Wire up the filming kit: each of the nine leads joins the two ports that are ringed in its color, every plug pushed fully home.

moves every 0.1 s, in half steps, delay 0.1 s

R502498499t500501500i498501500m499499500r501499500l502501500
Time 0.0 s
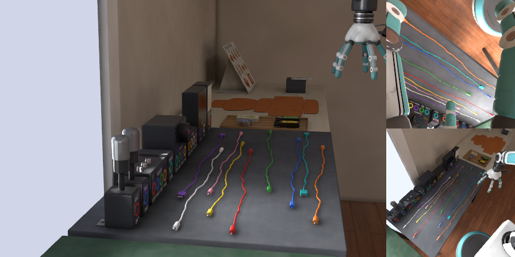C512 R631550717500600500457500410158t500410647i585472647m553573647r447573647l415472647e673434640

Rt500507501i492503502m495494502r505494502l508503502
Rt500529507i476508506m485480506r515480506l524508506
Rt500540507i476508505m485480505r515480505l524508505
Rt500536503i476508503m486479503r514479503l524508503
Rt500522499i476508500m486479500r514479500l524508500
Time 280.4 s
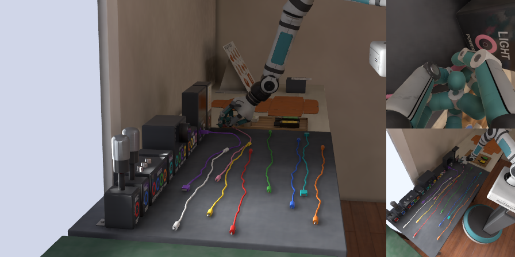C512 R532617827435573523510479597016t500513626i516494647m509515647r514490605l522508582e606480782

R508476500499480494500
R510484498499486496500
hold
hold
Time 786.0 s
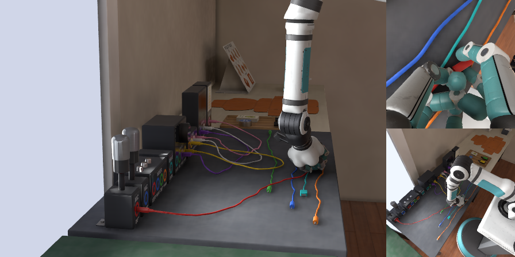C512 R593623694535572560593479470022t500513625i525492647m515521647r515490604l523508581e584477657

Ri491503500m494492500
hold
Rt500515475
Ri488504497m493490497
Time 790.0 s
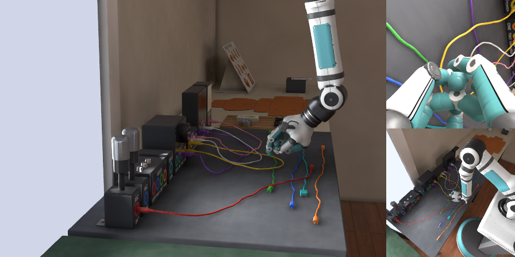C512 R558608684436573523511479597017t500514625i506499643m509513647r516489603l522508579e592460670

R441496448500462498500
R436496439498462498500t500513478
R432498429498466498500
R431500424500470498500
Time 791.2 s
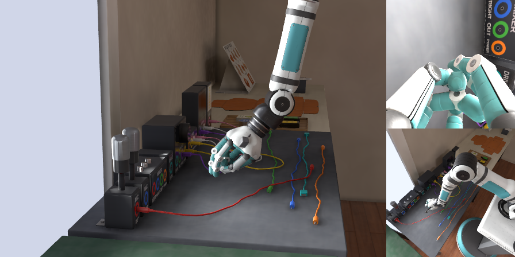C512 R516610634437578497471480594017t500515624i506499643m509513647r516489602l522508579e590466642

R451504444501514494500t500513476
R457504457501512496500
R463502466499512496500
R467502474499512496500
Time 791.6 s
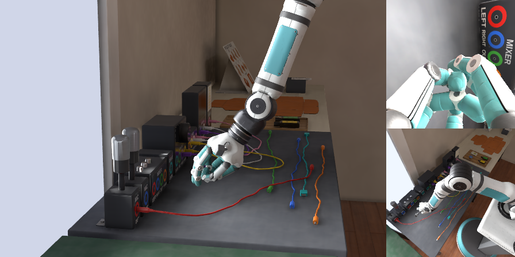C512 R506611623440580503478481596017t500514623i506499643m509513647r516489602l523508579e589471636

R465502478499512496500
R468504482499512496500
R468502482497512496500
R468502482499512496500
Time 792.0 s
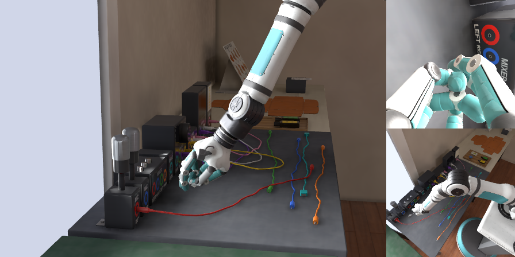C512 R497613617444582508487482598017t500515624i506499643m509513647r516489602l523508579e588478631

R479502488499510496500
R495500495
hold
R502496502
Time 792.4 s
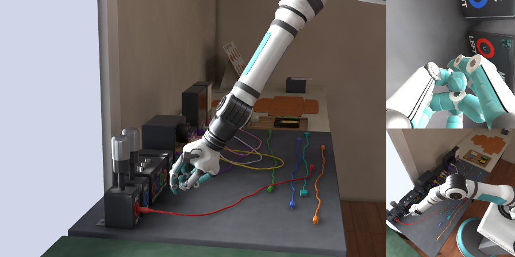C512 R493613615446584510493483598018t500514623i506499643m509513647r516489602l523508579e588481630

hold
hold
R513486502
R525468501
R543462514500510502500
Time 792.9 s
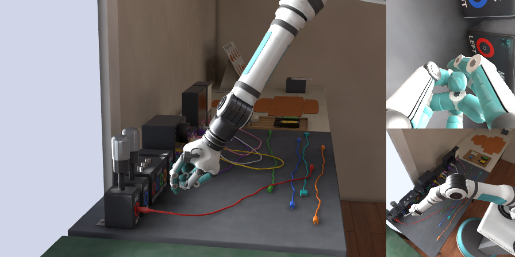C512 R494613615446584510492483598018t500515623i506499643m509513647r516489602l523508579e588480630

R564466535500524502500
R575476551501532504500
R576484559501536504500
R575488563503536504500
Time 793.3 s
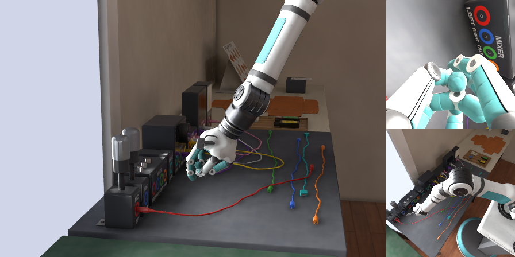C512 R508605622447582520510483598018t500515623i506499643m509513647r516489602l523508579e593467630

R575488563503538504500t500513477
R575488561503538504500
R575488561505538503500
R573490562505536503500
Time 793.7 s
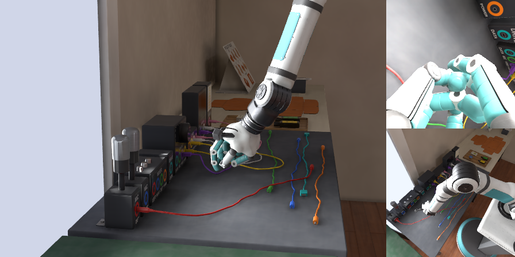C512 R524603636452580535537482591018t500515623i506499643m509513647r516489602l523508579e596460631

R573492562503536504500
R573492564502538502500
R571492564504538501500
R571494562504538501500
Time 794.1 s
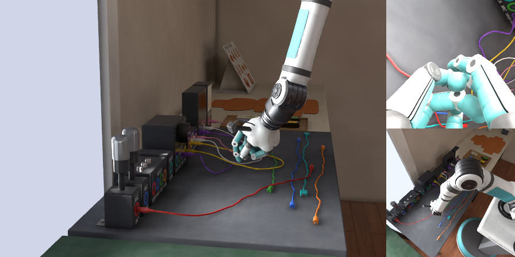C512 R538601648460579547558482579018t500515623i506499643m509513647r516489602l523508579e598457632

R571494562504538501500
R571496564504536501500
R571496566506536501500
R569496566506536501500t500513478
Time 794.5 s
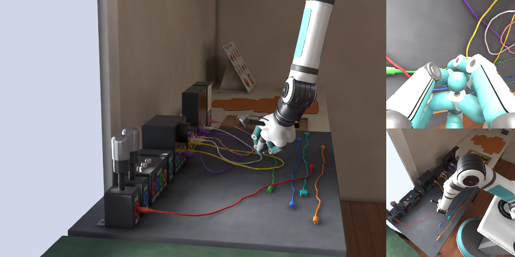C512 R555600664476577560580481557018t500515623i506499643m509513647r516488601l523508579e598455636

R569496564504536501500
R566498561504536501500t500513477
R562498558504534499500
R550498548504526499500
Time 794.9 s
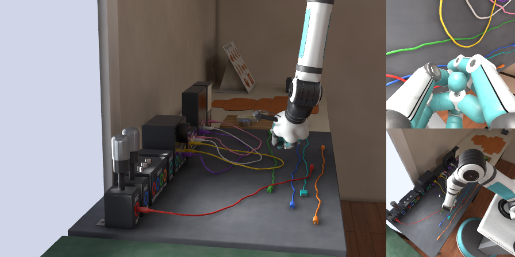C512 R568600676490575566591480536018t500515623i506499643m509513647r516489602l523508579e597454641

R537498536502518500500
R522498520502510500500t500513478
R510498508
hold
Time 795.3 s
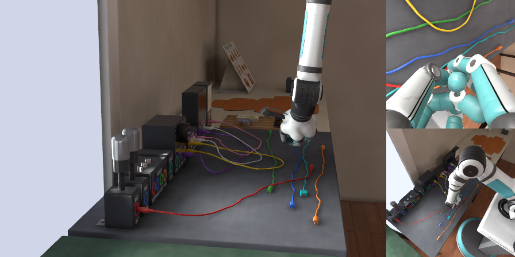C512 R576600684500573568595479522018t500515623i506499643m509513647r516488601l523508578e596454645

Rt500513477
Rt500509487i503498504m503504500r496495500
Rt500481519i511496501m506508500r492500512
Rt500480513r492500512
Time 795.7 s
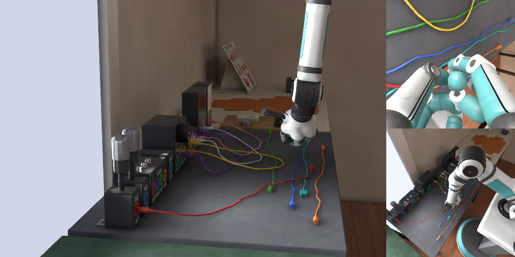C512 R577600684501573568595479522018t500512628i509497645m512516646r515488606l522508581e596454645

Rt500483508i510497500r493501512
Rt500483505i512496503r497501508
Rt500485504r499501507
Rt500489502r499502507
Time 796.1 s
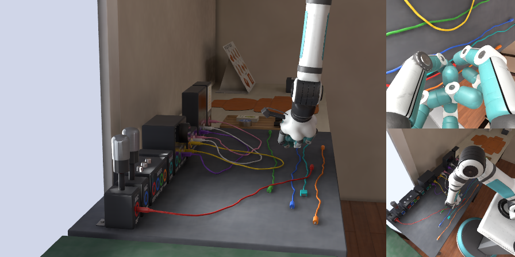C512 R577600684501573568595479522018t500487640i523493646m515521647r507489621l520507592e596454645

Rr499502507
Rt500499499r499503507
Rt500498502r498502506
Rt500492507
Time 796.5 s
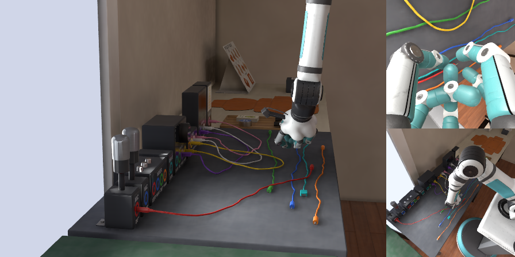C512 R577600684501573568595479522020t500482640i525492647m515521647r506492629l520507593e596454645

hold
hold
Rt500503501r501499497
Rt500520496r506493487
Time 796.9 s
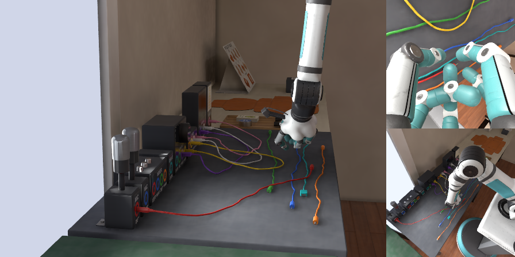C512 R577600684501573568595479522024t500475647i525492647m515521647r505493631l520507593e596454645

Rt500529485r507491485
Rt500534472r506492485
Rt500530468r503494487
Rt500525471r501494488
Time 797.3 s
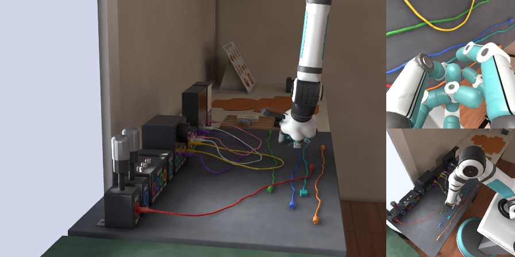C512 R577600684501573568595479522015t500502634i525492647m515521647r513488617l521507590e596454645

Rt500522473r499494488
Rt500522469r499493487
Rt500520471r499493487
Rt500519474r499493486
Rt500518474r499493486
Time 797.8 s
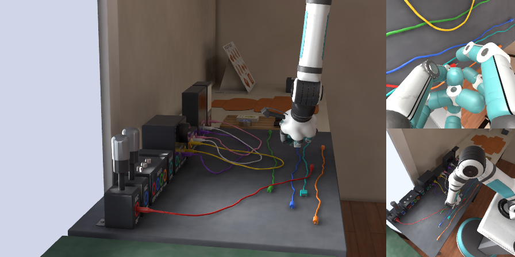C512 R577600684501573568595479522019t500510629i525492647m515521647r513490610l521508586e596454645

Rr499492486
R504500501500502500500t500518473r499492485
R515506505500508500500t500517472r499492485
R530514507500512500500t500517471r499492485
R547522510502518502500r499492485
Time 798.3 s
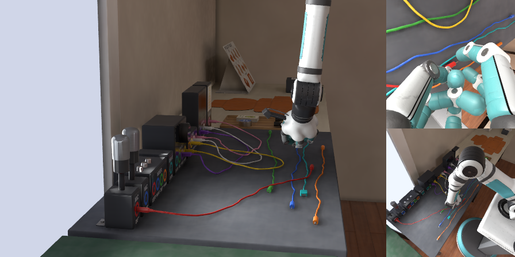C512 R580601684504573568596479517019t500511628i525492647m515521647r513491608l521508584e595455645

R555528512502524500500t500517474r499492485
R551526511502522500500t500517475
R538520509500516500500
R523510506500508500500t500517474
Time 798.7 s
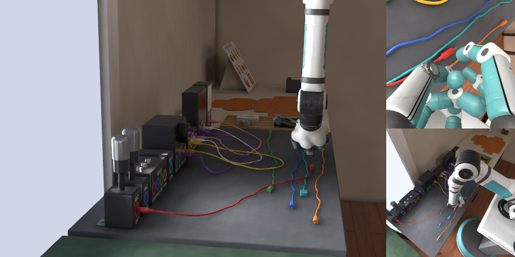C512 R589607686513572568598479503020t500511628i525492647m515521647r513491608l521508584e592460645

Rt500517473
Rt500517472
hold
Rt500516475
R503508507492500501500
R507518515484502503500
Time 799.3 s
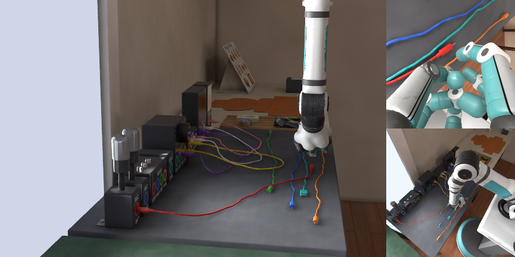C512 R591608686515572567598479501020t500511627i525492647m515521647r513491607l522508583e591461647

R510530522479502506500
R513538526475500507500t500516473
R512540522477500506500
R509536517482500503500
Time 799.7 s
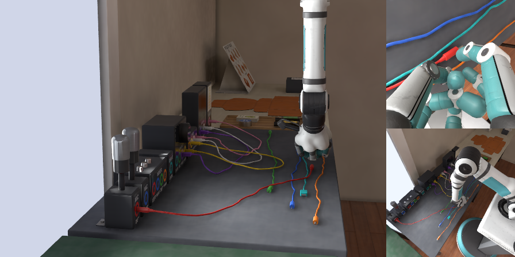C512 R593615691513583555598483504020t500511627i525492647m515521647r513491607l522508583e590462658

R505532507490500502500t500517475
R503528504
R493516503
R485504505
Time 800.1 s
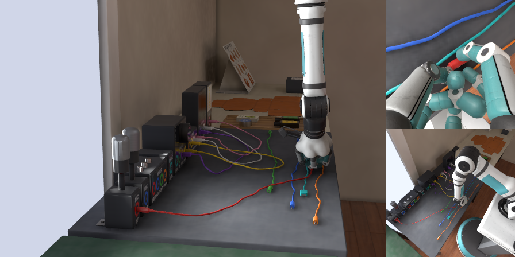C512 R593622692512586550599484504020t500512628i525492646m515522646r514490607l522508583e588466661

R489500504504500499500t500516473i500498500
R500498502512500498500i499496500m499497499
R504496499518500497500i500496500m499496499
R506494499524500496500t500516475i500499500m500499500
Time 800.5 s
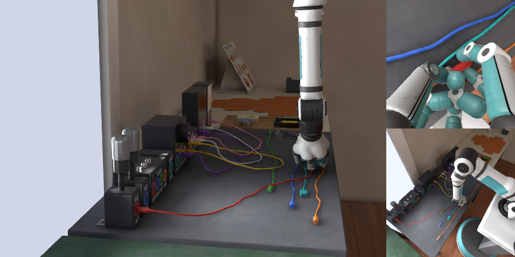C512 R592622692513583555598482503021t500512627i525491647m515521646r514490606l522508582e587469657

R504494499524500496500i500501500
R502498502522500496500i500502500
R502506502516500497500m500501500
R502514502510500498500t500516474
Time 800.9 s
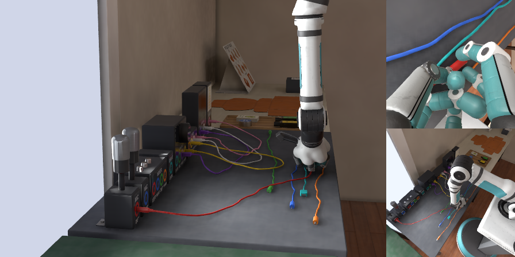C512 R592621692515573566598479500020t500512627i525491646m515520646r514490606l522508582e585473651

R502510502t500516473
hold
Rt500516475
Rt500516476
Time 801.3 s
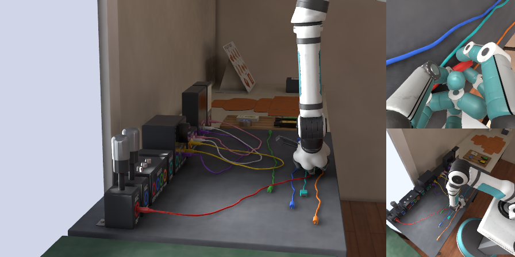C512 R592623692516570570598478499021t500512626i525492646m515521646r514490605l522508582e584477649

Ri491503500m494492500
hold
Rt500516474i492503500
Rt500516473i493503499m493490498
